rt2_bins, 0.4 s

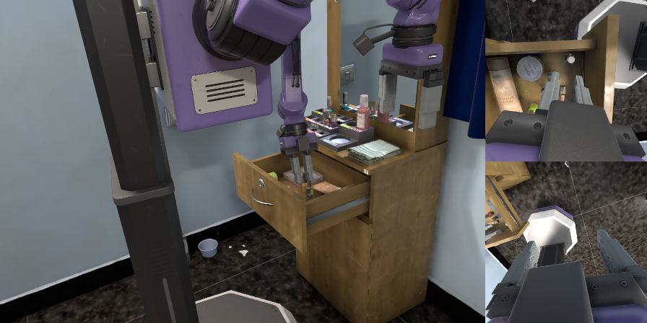R 366 -214 919, 0 0 -100, 0 -100 0, 94. L 324 126 645, -3 -33 -94, -100 8 1, 24. Base. Camera -116 -764 1159, 26 87 -41, 94 -33 -9

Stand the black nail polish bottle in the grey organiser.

0 128 128 128 128 128 128 0 125 123 118 127 127 119 191 128 128 128
